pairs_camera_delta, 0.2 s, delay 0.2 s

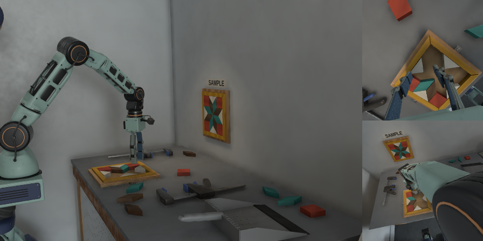R -195 163 1679, 3 99 15, -24 15 -96, 67. Base. Camera 472, -3 -99 -14

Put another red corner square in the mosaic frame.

position x=+94 y=-2 z=-17 rotation rx=+0.0 ry=-5.1 rz=-1.2 | base forward=+0 left=+0 turn_left=+0.0
